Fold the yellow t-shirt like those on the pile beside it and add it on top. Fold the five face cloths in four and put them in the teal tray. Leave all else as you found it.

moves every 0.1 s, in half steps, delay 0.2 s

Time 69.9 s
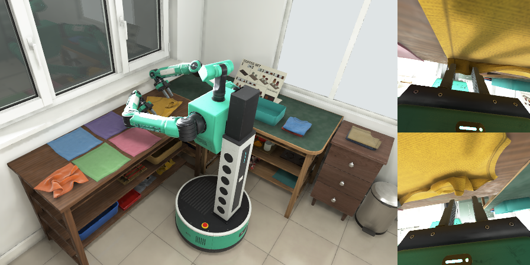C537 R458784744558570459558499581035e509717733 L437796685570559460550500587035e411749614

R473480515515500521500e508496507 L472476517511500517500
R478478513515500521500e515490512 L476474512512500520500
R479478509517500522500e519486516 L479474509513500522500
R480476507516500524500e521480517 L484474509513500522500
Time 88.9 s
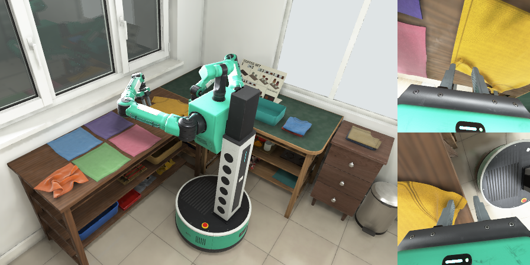C537 R509801703500600500571500429040e574711760 L424777692530594482550501587035e406726608

hold
R501502498
R501502498
R501504498
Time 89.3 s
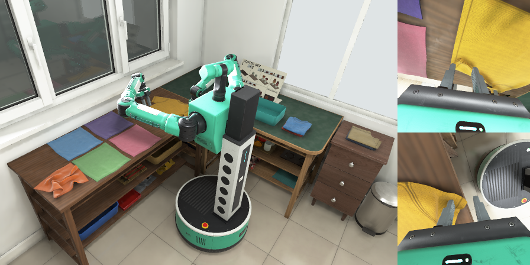C537 R509802703500600500571500429040e574712760 L424777692530594482550501587035e406726608

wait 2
R499502502500500500497
R496502505
R491502507499500497496
R490502509
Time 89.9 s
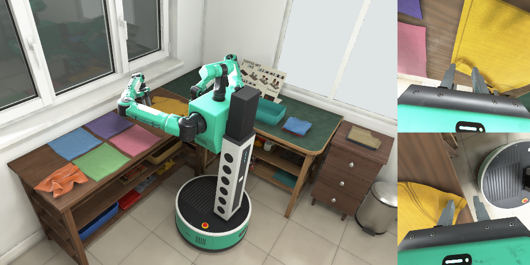C537 R509802703499600501571501429037e574712760 L424777692530594482550500587035e406727608

R489502511500500500496
R490502509
R490502509500500500495
R490502509
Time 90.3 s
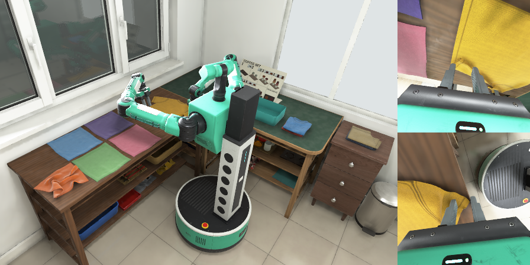C537 R507802705500600500571500429029e573712760 L424777692530594482550500587035e406726608

R492502510500500500494
R493502508
R494502504500502500495
R494502504
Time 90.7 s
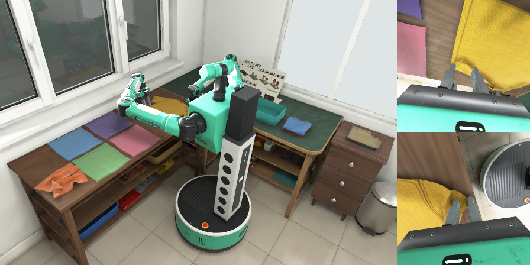C537 R505802707500600500571500429018e573712760 L424777692530594482550500587035e406726608

R496502505500500500496
R496502505
R497502503500500500495
R497502503
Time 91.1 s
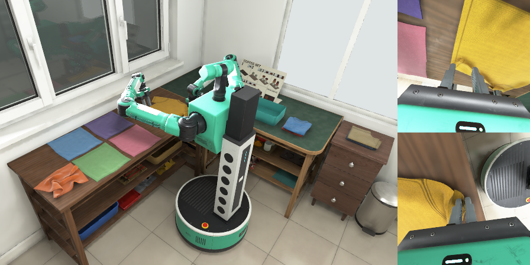C537 R503802708500600500570500429007e573712760 L424777692530594482550500587035e406726608

hold
hold
R500504500
hold
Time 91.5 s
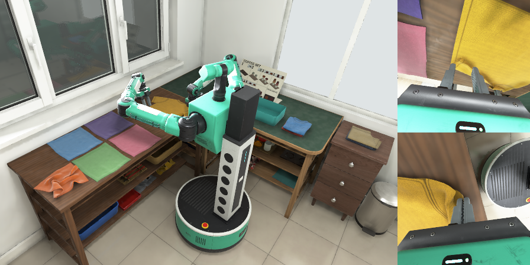C537 R503802709500600500570500429002e573712760 L424777692530594482550500587035e406726608

hold
R503496497500498500500
R509486495500496500500
R513470494500494500500
R515456495500494500500
R512450498504494501500
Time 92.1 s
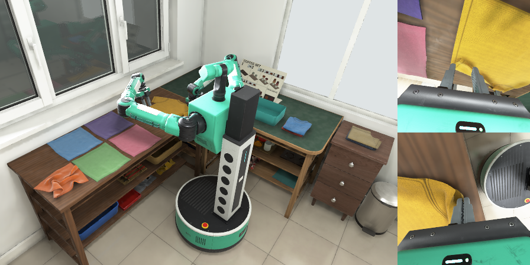C537 R504799709500600500572500431002e575711760 L424777692530594482550501587035e406727608

R508448501505494504500
R503448503503494503500
R499448504502496501500e514474492
R490450509500496500500e506474491
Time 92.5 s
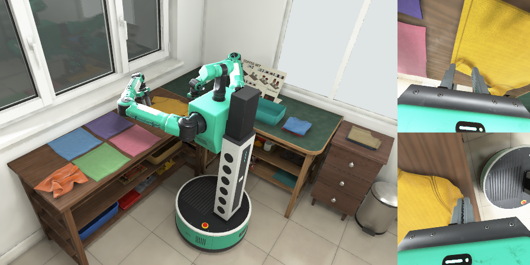C537 R506787709497600502575504434002e581707759 L424777692530594482550501587035e406726608

R481452516499496497500
R473458524497496497500
R470464527496496494500
R468472528495496491500
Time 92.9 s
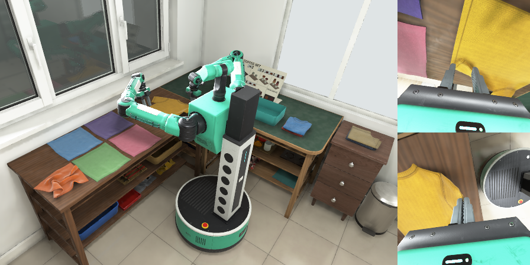C537 R502778713499600501577502436002e582703758 L424777692530594482550500587035e406727608

R466480525493496491500
R464484527491496490500
R463486528490496487500
R463488528491498486500e452496496
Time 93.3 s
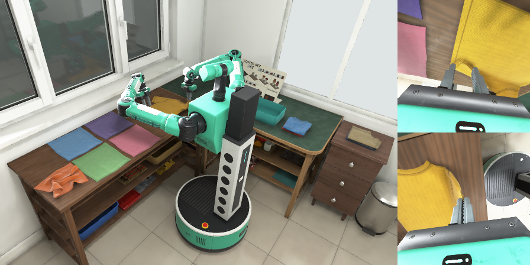C537 R495774719506600495579493439002e577702758 L424777692530594482550501587035e406727608

R462492526492498488500e448498495
R463496524490498487500e450502495
R467502524487498484500
R469508524488500482500
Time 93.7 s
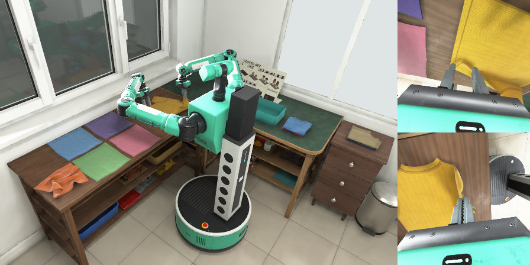C537 R486772726516598488578480441002e567702757 L424777692530594482550501587035e406726608

R467512524488500482500
R468516522488500482500
R470516521488500482500
R473518519488500482500
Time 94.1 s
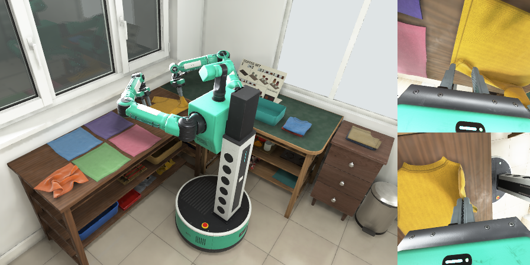C537 R479775731529593478574463444002e554705756 L424777692530594482550501587035e406726608

R476520518488500482500
R476526516488500482500
R477530515487500484500
R480530514489500485500
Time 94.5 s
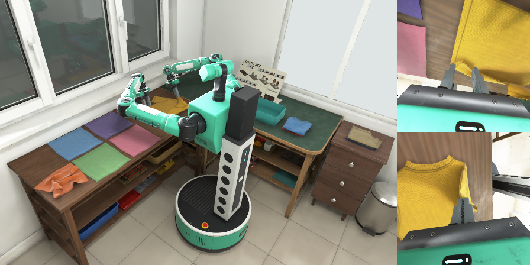C537 R473780736542585469568448449002e542712753 L424777692530594482550501587035e406726608

R484528513491500486500
R488522508494498489500
R491516505494498493500
R497508501497500497500
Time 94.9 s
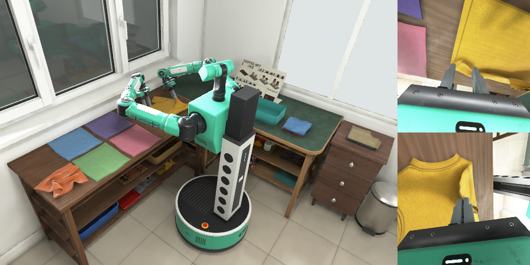C537 R469786739550578462562437453002e532719750 L424777692530594482550501587035e406726608

hold
hold
hold
hold
hold
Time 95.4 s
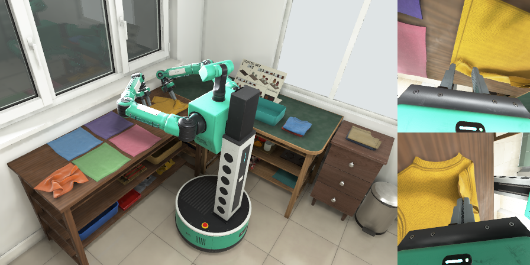C537 R469787739552576461561436454002e531721750 L424777692530594482550500587035e406726608

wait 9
R497502501499500497500
R494506504
R488512508498500495500
R486518509496500494500
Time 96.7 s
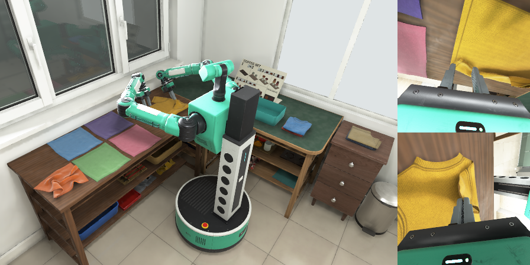C537 R468788740552576461560435455002e529722749 L424777692530594482550500587035e406726608

R485522511494500493500
R487522512494500493500
R489522511497500492500e454528469
R490522509498500493500e456518465
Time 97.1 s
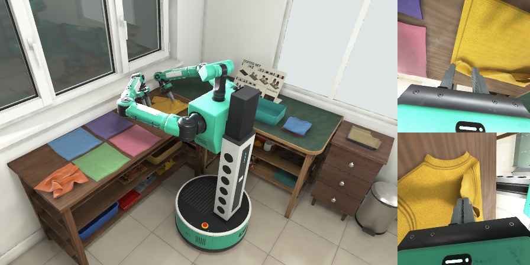C537 R464793743556571457557430457002e522728745 L424777692530594482550500587035e406726608

R491516505497500497500e462514470
R495510502e472512478
Re482508486
hold
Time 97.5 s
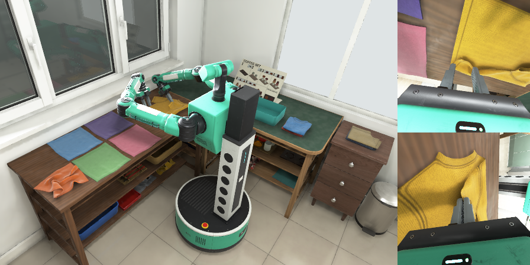C537 R462797744558568456554427459002e515730740 L424777692530594482550500587035e406726608

hold
hold
hold
hold
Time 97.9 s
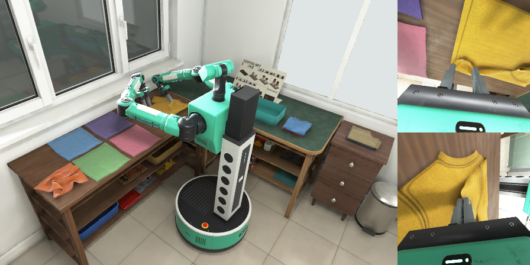C537 R462797744558568456555427459002e515730740 L424777692530594482550500587035e406727608

hold
R505498498
hold
R503498499
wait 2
R503498497501500498500
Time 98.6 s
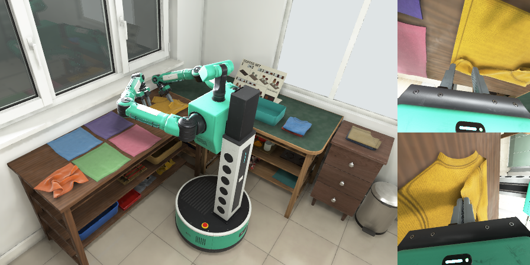C537 R462797745558569456555427459002e515730740 L424777692530594482550500587035e406727608

hold
hold
R497498503500500500511
R489498506501498503514e471506476
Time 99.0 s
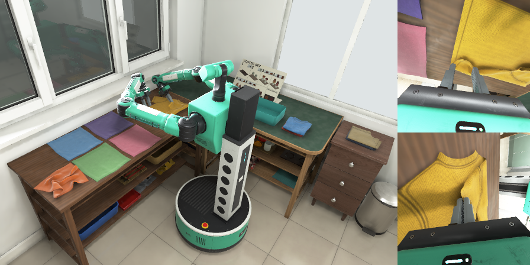C537 R462797744559568456554427458002e515730740 L424777692530594482550500587035e406727608

R483496511503498503500e464508471
R476490516506500507500e468512472
R473488519510500513500e480502479
R472484521514500518500
